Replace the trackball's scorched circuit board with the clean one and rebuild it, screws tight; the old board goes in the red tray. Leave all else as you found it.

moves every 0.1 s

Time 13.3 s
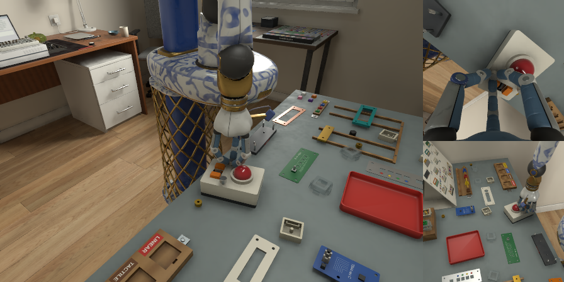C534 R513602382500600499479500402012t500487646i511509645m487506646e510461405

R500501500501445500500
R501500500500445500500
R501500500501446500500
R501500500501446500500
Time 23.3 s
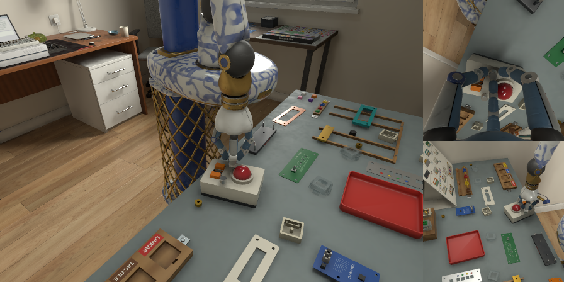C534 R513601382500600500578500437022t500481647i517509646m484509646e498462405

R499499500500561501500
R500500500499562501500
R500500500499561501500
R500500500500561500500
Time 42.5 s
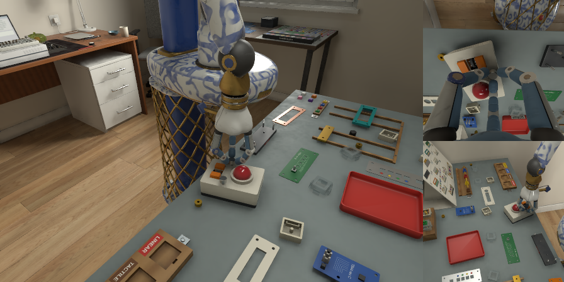C534 R513601382500600500595500532018t500483646i515507646m485508646e487465405

R500499500500562500500t500500501i501501500e519494501
R500500500500562500500t500499501i501502501m499501501
R500500500500561501500t500499500
R500500500500561501500t500499500i501501501
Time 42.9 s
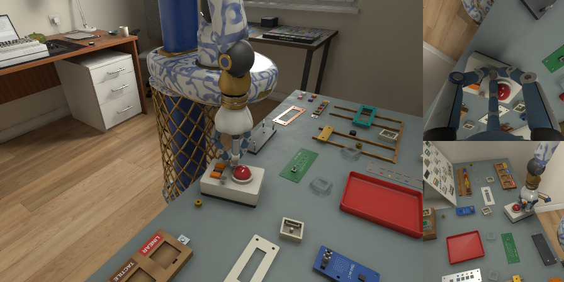C534 R513601382500600500584500446020t500482646i516509646m485509646e496462405

R500500500499562501500m499501500
R499500500499561501500t500499500
R500500500500561501500
R500500500500562500500
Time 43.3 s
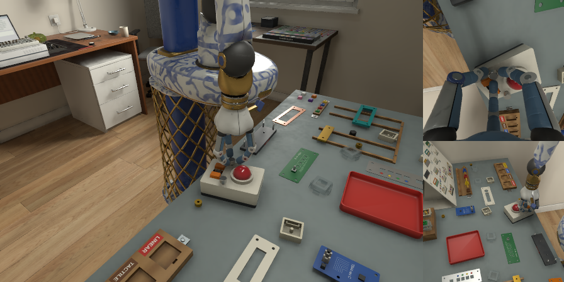C534 R513601382500600500510500401021t500481646i516509647m484510646e505461406

R500499500500561500500
R500499500500561500500
R500500500500561501500e512500501
R500500500499561501500
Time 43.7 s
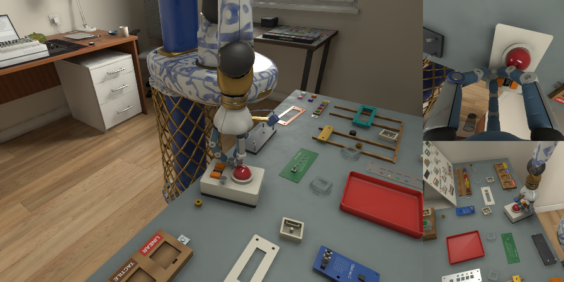C534 R513601382500600500428500430021t500481646i516509647m484510646e510461406

R500500500499562501500i501501500
R500500500500562501500
R500502500500561500500
R500503500499557500500
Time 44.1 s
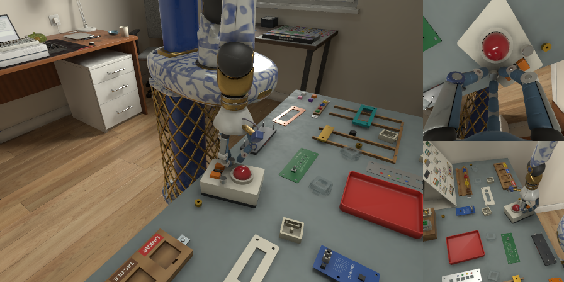C534 R513601382500600500401500512022t500481646i517509647m484510646e516461406

R500502500500536501500
R500501500500514501500
R500500500500502500500
R500500500
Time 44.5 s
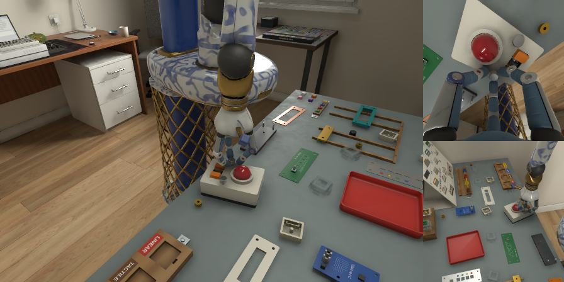C534 R513602382500600500406500534022t500481646i517509647m484510646e518462406

hold
Rt500502500i498499500m502499500
Rt500505500i496498500m504498500
Ri496498500
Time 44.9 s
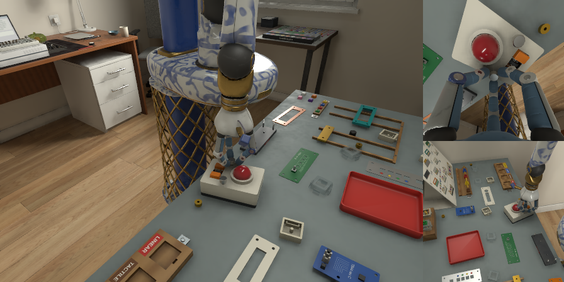C534 R513602382500600500406500534019t500483646i515509647m485509646e518462406

Rt500505500i496498500m504498500
Rt500503500i499500500m499500500
Rt500504498i494496497m506496497
Rt500509495i487493493m513492493
Ri488493493m513493493
R500500500500496500500t500508496
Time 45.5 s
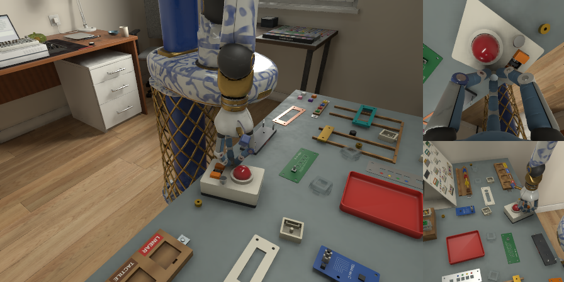C534 R513602382500600500406500533013t500487646i513507646m487507646e518462406

R500500500500475500500
R500499501500452500500
R500499500500440499500t500508496
R500500500501438499500t500510495i487493492m514493492
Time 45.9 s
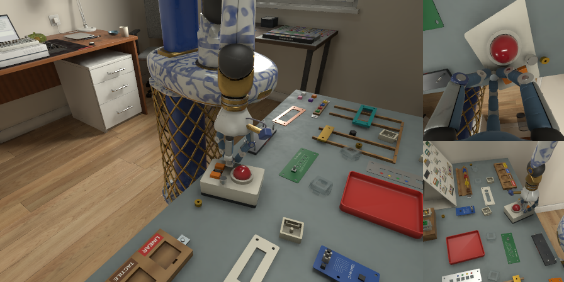C534 R513602382500600500406500466013t500487646i513507646m487507646e515461406

R500499500501439499500t500511494i485492491m516492491
R500499500500439500500t500512494
R500499500500439499500i485492491e483500499
R500500500500439499500
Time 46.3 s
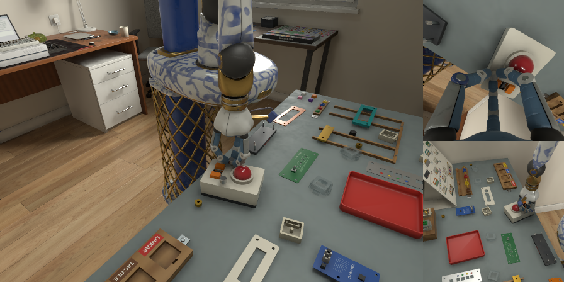C534 R513602382500600500468500405012t500487646i512507646m487507646e509461405

R499500499501438500500
R500499500501439500500
R500499499501438499500
R500499499500439499500
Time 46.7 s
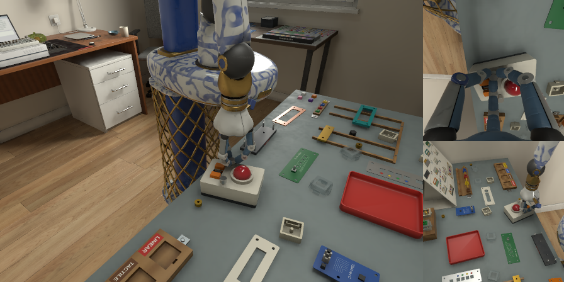C534 R513602382500600500554500416012t500487646i512507646m487507646e502462405

R501499499500439499500e479503500
R501500500500438500500
R500500500500439499500
R501500500501439499500
